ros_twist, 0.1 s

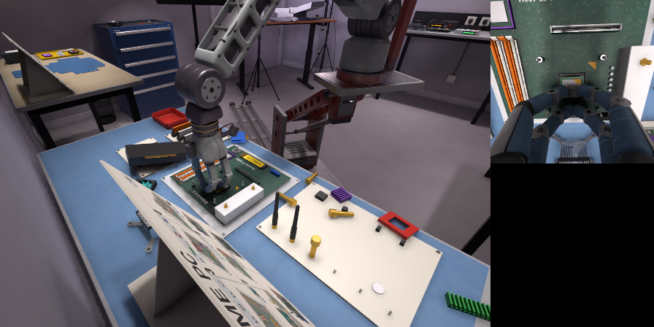R 566 -612 34, 0 1 -100, 87 49 0, 13, tips 18 -14 145, 18 16 145, -18 7 146, -18 -4 146. Base. Camera 1050 -637 439, -79 18 -59, 23 97 -1

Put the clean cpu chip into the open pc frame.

twist: {linear: {x: 0.002, y: 0.000, z: -0.028}, angular: {x: 0.00, y: 0.00, z: 0.00}}
gripper: {position: 0.000}
thumb: {thumb_x: 0.000, thumb_y: 0.000, thumb_z: 0.000}
index: {index_x: 0.000, index_y: 0.000, index_z: 0.000}
middle: {middle_x: 0.000, middle_y: 0.000, middle_z: 0.000}
ring: {ring_x: 0.000, ring_y: 0.000, ring_z: 0.000}
cmd_vel: {linear: {x: 0.000, y: 0.000}, angular: {z: 0.00}}
